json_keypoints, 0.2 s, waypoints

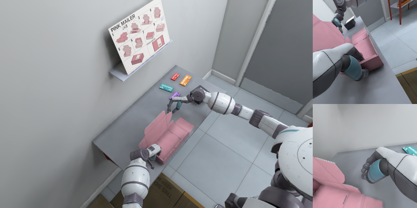R 771 -224 940, 1 75 -66, 100 -1 1, 0, tips 21 49 153, 30 68 155, 6 65 154. L 649 107 882, -1 2 -100, -8 100 2, 4, tips 22 -48 151, 30 -71 153, 6 -74 153. Base. Camera 259 449 2212, 41 -42 -81, -76 -64 -5
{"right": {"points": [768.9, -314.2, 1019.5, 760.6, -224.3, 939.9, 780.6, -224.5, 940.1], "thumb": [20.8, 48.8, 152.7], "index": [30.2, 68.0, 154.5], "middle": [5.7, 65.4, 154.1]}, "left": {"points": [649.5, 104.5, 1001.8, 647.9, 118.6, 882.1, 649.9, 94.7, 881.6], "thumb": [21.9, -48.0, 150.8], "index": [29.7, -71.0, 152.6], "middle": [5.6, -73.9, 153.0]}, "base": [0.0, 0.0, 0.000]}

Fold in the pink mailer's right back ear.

{"right": {"points": [773.2, -314.3, 1015.3, 764.8, -224.4, 935.5, 784.8, -224.6, 935.7], "thumb": [23.9, 74.9, 142.6], "index": [29.1, 50.1, 147.6], "middle": [6.6, 55.8, 150.3]}, "left": {"points": [650.6, 105.9, 990.9, 648.5, 119.0, 871.2, 650.5, 99.1, 870.7], "thumb": [24.5, -68.4, 142.8], "index": [29.3, -58.6, 148.0], "middle": [5.9, -67.0, 150.7]}, "base": [0.3, 0.0, 0.000]}
